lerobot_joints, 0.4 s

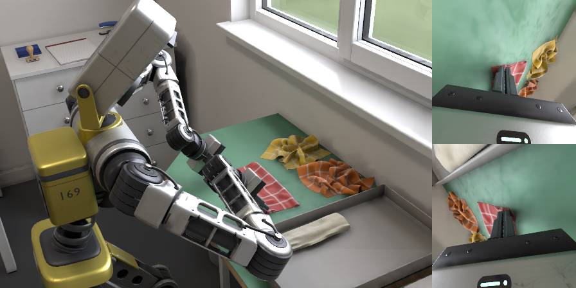R joints 57 40 -78 132 -153 96 173, 411 -114 20, 61 -1 -79, -79 0 -61, 2. L joints 97 32 -121 133 32 -81 25, 413 106 20, 68 -1 -73, 73 0 68, 2. Torso joints 301. Base. Camera -151 -1078 875, 35 79 -50, 90 -44 -5
{"right_j1.pos": 57.4, "right_j2.pos": 39.9, "right_j3.pos": -78.4, "right_j4.pos": 132.3, "right_j5.pos": -153.3, "right_j6.pos": 96.1, "right_j7.pos": 172.9, "right_grip.pos": 2, "left_j1.pos": 96.5, "left_j2.pos": 32.3, "left_j3.pos": -121.4, "left_j4.pos": 133.3, "left_j5.pos": 31.6, "left_j6.pos": -80.5, "left_j7.pos": 25.3, "left_grip.pos": 2, "t1.pos": 301.5, "forward.pos": 0.0, "left.pos": 0.0, "turn_left.pos": 0.0}

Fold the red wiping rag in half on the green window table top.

{"right_j1.pos": 57.5, "right_j2.pos": 40.0, "right_j3.pos": -78.1, "right_j4.pos": 132.2, "right_j5.pos": -152.9, "right_j6.pos": 96.0, "right_j7.pos": 172.7, "right_grip.pos": 13, "left_j1.pos": 96.6, "left_j2.pos": 32.3, "left_j3.pos": -121.2, "left_j4.pos": 132.9, "left_j5.pos": 31.8, "left_j6.pos": -80.2, "left_j7.pos": 25.0, "left_grip.pos": 13, "t1.pos": 301.5, "forward.pos": 0.0, "left.pos": 0.0, "turn_left.pos": 0.0}
